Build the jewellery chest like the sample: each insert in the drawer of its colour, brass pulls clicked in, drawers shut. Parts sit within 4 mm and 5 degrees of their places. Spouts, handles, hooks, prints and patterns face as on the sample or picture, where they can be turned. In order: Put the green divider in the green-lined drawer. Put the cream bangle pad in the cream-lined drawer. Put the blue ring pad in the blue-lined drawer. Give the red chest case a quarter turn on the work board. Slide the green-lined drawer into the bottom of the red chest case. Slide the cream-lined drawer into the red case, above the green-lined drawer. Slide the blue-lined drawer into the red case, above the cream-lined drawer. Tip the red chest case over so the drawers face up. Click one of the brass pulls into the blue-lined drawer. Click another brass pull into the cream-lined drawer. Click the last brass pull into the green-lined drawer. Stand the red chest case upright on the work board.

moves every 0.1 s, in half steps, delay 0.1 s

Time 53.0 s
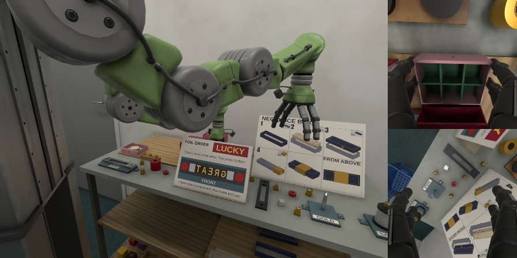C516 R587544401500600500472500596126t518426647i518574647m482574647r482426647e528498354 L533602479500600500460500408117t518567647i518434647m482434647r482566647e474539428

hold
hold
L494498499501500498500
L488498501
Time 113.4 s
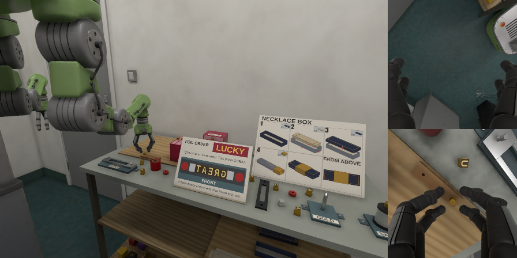C516 R435598485500600500407500464024t518480647i518520647m482520646r482479647e430540408 L283575516500600500543500410126t518584640i518416641m482416641r482584641e319528450

R501512498
R502522496
R500528496
R500526496
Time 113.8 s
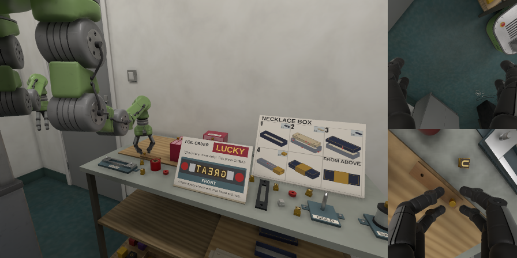C516 R435602485500600500407500464024t518480647i518520647m482520646r482479647e430542408 L283575516500600500543500410126t518584640i518416641m482416641r482584641e319528450

R499518497t500503500i500497500m500498500r500504499
R501508498t500505500i500495500m500496500r500506499
R503502499t500505500i500495500m500496500r500506500
Rt500505500i500495500m500496500r500505500
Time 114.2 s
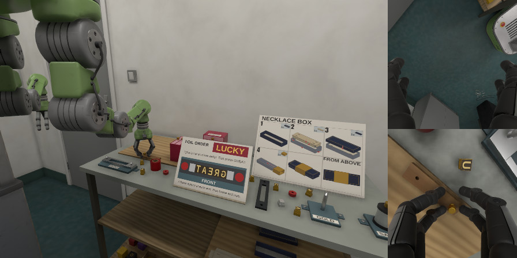C516 R435605485500600500407500464017t518484647i518517647m482518646r482483646e430543408 L283575516500600500543500410126t518584640i518416641m482416641r482584641e319528450

Rt500505500i500495500m500496500r500505500
R502498496t500505500i500495500m500496500r500505500
Rt500505500i500495500m500501500r500501500
Rt500505500i500495500m500501500
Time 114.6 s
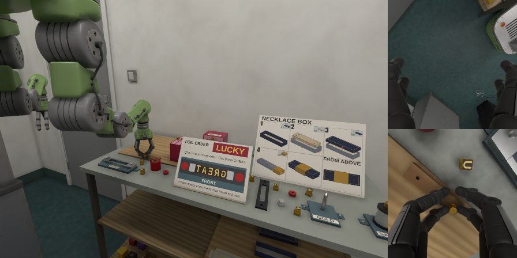C516 R435605485500600500407500464004t518490647i518511647m482515647r482487647e430543408 L283575516500600500543500410126t518584640i518416641m482416641r482584641e319528450

Rt500505500i500495500r500500499
Rt500502500i500497500m500499500r500502500
R501498498t500503498i500495497m500493497r500508497
R501494498t500508495i500487493m500485494r500515494
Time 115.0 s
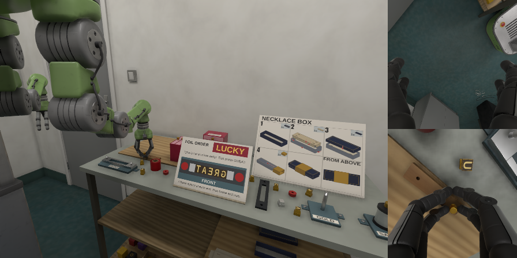C516 R435605485500600500407500464000t518494647i518508647m482516647r482487647e430543408 L283575516500600500543500410126t518584640i518416641m482416641r482584641e319528450

R504482495t500511494i500484491m500481492r500519491
R511470492t500503498i500495497m500492497r500508497
R525454485t500501500i500498499m500496499r500505499
R543438478t500500499r500505498
